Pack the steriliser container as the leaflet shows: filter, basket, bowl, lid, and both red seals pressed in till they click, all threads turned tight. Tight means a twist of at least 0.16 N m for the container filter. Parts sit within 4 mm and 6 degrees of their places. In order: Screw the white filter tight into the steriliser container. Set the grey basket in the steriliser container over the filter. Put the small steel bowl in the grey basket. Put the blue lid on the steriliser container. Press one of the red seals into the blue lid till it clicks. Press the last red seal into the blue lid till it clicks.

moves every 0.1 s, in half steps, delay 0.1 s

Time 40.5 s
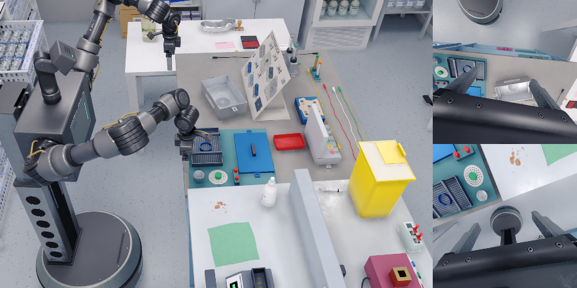C546 R487822539500600500496500400110e444746494 L464799666500600500504500600110e404726688

hold
B500500497
B501500489
B502500477
R501500496 L501500496 B503500465
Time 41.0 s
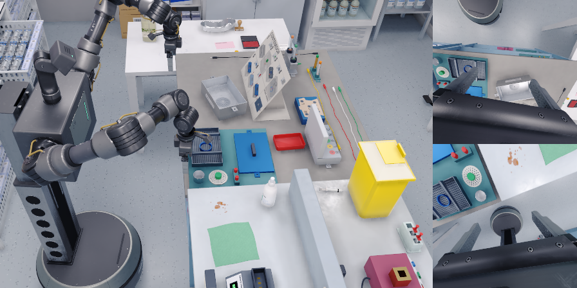C546 R486822537500600500494500400110e443746493 L466799664500600500506500600110e406726687

B504500455
R500502494 L502498494 B505500446
L501498496 B505500439
R499500497 B506500433
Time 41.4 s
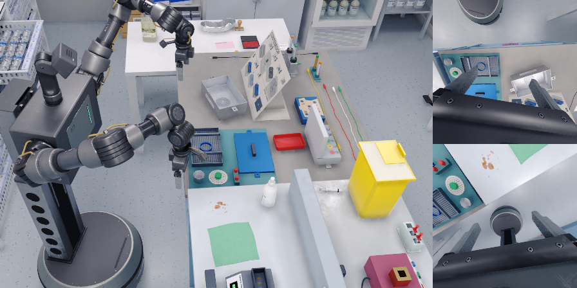C546 R482822516500600500479500402110e434746481 L481799645500600500521500598110e423726678

L499500497 B506500428
B507500424
B507499422
B507499422
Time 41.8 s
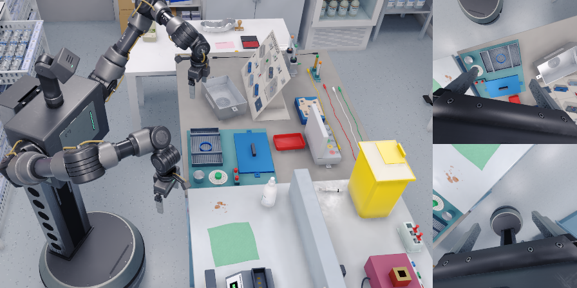C546 R469822488500600500458500409110e416746464 L498800614500600500542500591110e447726659

R498500499 B507499424
B506500429
B506500434
B505500439
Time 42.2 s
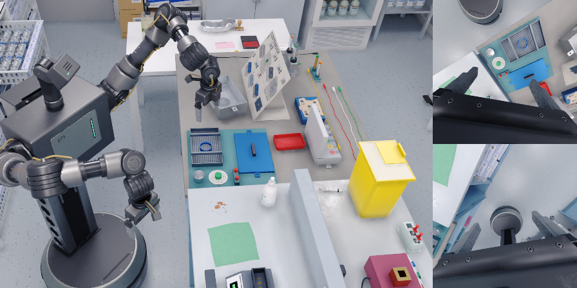C546 R451823462500600500439500421110e392746451 L506800578500600500561500579110e468726633

B505500447
B504500457
R501498503 B503500467
L500500504 B502500478
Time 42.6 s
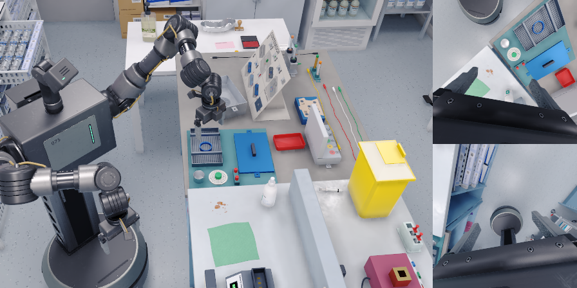C546 R435823447500600500428500431110e375746446 L508799554500600500572500569110e479726613

B501500490
R502498505 L502500507
R503500503
hold
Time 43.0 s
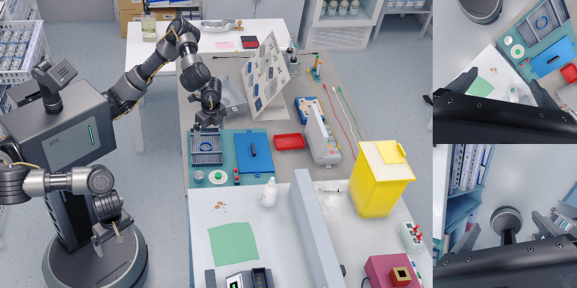C546 R432822445500600500426500433110e370746445 L508799550500600500574500567110e481726608

hold
hold
L507522509500506500460
L517546523500512500460
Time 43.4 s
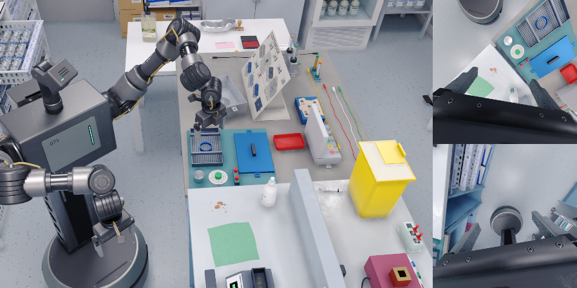C546 R432822445500600500426500433110e371746445 L508800550500600500575500567110e481726608

L525572535500518500460
L531588542500522500461
L533600543500524500500
L530602539500524500500
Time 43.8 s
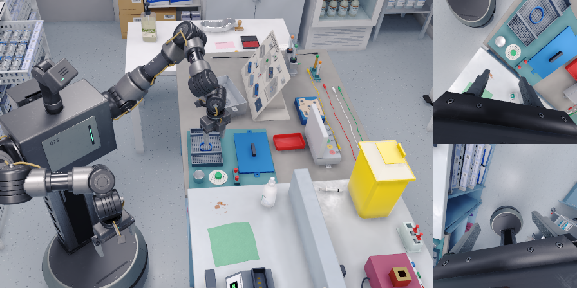C546 R432822446500600500426500433110e371746445 L513816558500600500583500556056e487734614

L524606533500522500500
L520608527499516497500
L514612518499508497500
L508610512
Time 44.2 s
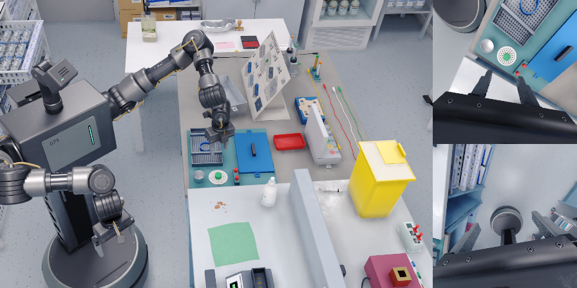C546 R432822445500600500426500433110e371746445 L518838564500600500590500544053e495746618

L504606506500500500500
L501598503
L500576500
L500550500
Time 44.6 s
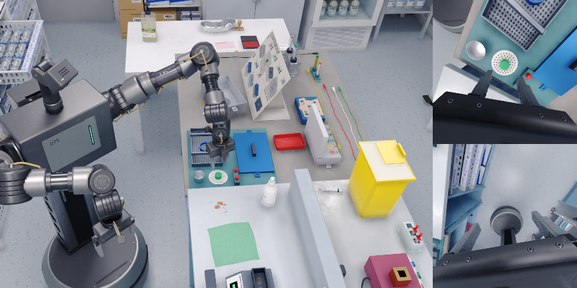C546 R432822445500600500426500433110e371746445 L519860566500600500590500544053e502757616

L498524499
hold
hold
L500498500
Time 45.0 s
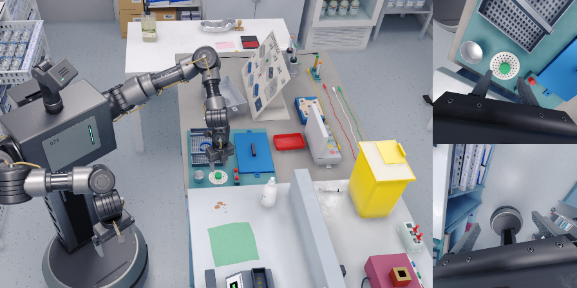C546 R432822446500600500426500433110e371746445 L519865566500600500590500544053e504760615

hold
L500510500
L500528500
L500544500
L500552500
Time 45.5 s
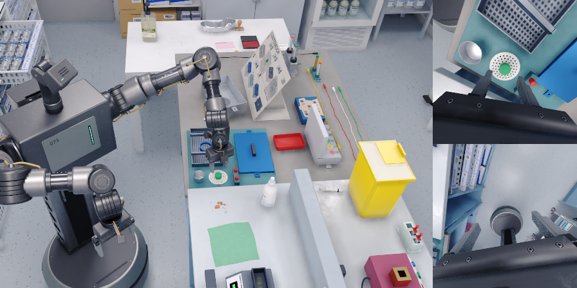C546 R432822446500600500426500433110e371746445 L519867566500600500590500544053e505762614

L500550500
L499538502
L499522502
L498508499
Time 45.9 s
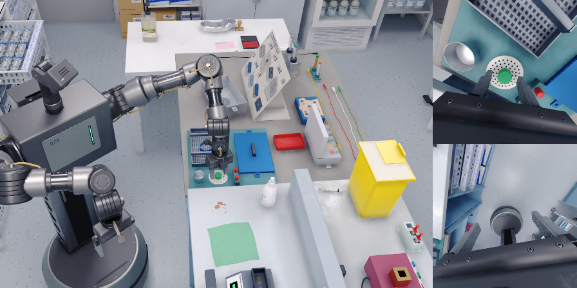C546 R432822445500600500426500433110e371746445 L519877566500600500590500544053e507767611

hold
hold
L500500500
L500500500499500502460
L500500500499500502460
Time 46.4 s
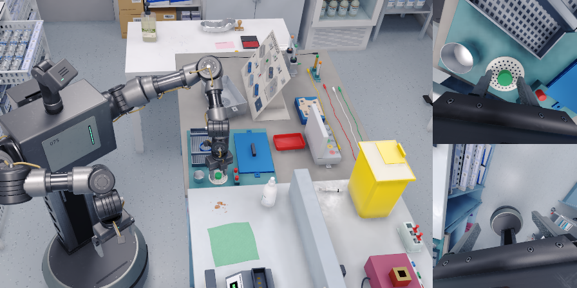C546 R432822445500600500426500433110e371746445 L519878566500600500590500544053e507768611

L500500500500500500460
L499500502500500500461
hold
hold
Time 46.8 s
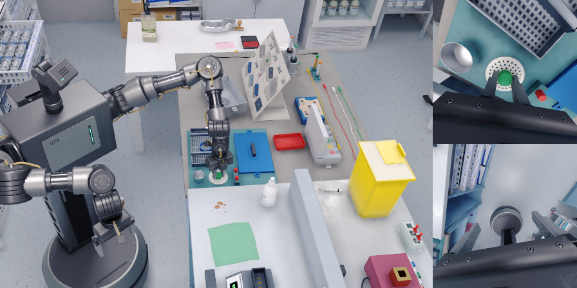C546 R432822445500600500426500433110e371746445 L519878566500600500590500544028e507768611

L500494500
L499474502e495492513
L500452506
L502442529500494500500
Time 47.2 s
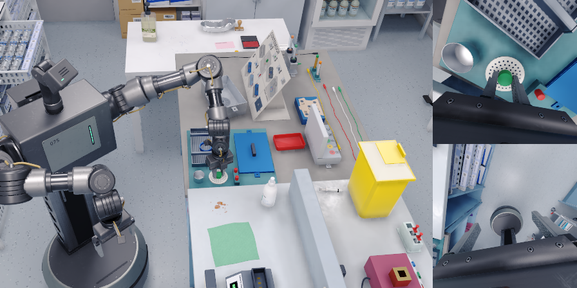C546 R432822445500600500426500433110e371746445 L519876566499600500590501544028e507767612

L504444553502486501500
L505460583502478501500
L508476603500472500500
L509486612500470500500
